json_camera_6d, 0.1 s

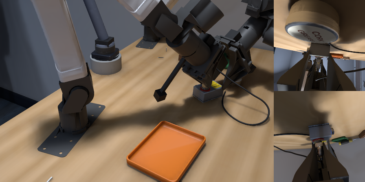R 179 -20 726, 61 31 73, -60 -42 68, 17. L 225 -23 763, -68 73 -4, 49 42 -76, 44. Camera 409, 0 -85 -52
{"right": {"position": [0.179, -0.020, 0.726], "rotation": [-0.519, 0.852, 0.073, -0.599, -0.423, 0.680], "gripper": 0.017}, "left": {"position": [0.225, -0.023, 0.763], "rotation": [0.546, 0.537, 0.643, 0.492, 0.416, -0.765], "gripper": 0.044}}

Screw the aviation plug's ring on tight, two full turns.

{"right": {"position": [0.178, -0.021, 0.727], "rotation": [-0.620, 0.747, 0.242, -0.296, -0.508, 0.809], "gripper": 0.007}, "left": {"position": [0.225, -0.023, 0.763], "rotation": [0.544, 0.537, 0.645, 0.493, 0.418, -0.763], "gripper": 0.034}}
